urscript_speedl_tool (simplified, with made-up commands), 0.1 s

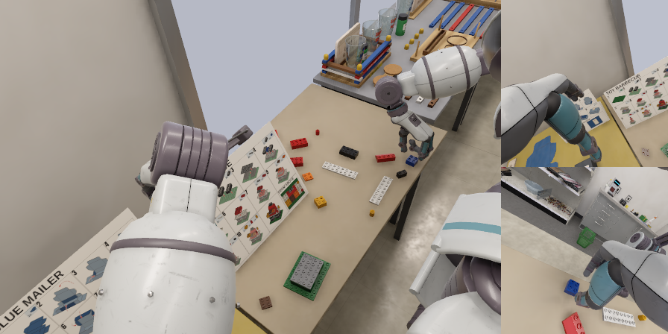R 447 988 903, 2 100 -4, 68 -4 -73, 26, tips 22 26 154, 22 90 155, 9 54 92. L -194 547 408, 0 100 0, 77 0 -64, 119, tips 22 14 152, 30 -130 154, 6 -130 154. Base. Camera 1052, -9 74 67, 99 12 0

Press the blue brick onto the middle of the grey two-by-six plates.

right: speedl(in_tool([0.025, 0.000, 0.018, -0.01, 0.02, -0.11]), a=5)
right: rq_move(200)
right: set_thumb([0.000, 0.000, 0.000])
right: set_index([0.000, 0.000, 0.000])
right: set_middle([0.000, 0.000, 0.000])
left: speedl(in_tool([0.000, 0.000, 0.000, 0.00, 0.00, 0.00]), a=5)
left: rq_move(0)
left: set_thumb([0.000, 0.000, 0.000])
left: set_index([0.000, 0.000, 0.000])
left: set_middle([0.000, 0.000, 0.000])
set_base([0.000, 0.000, 0.00])
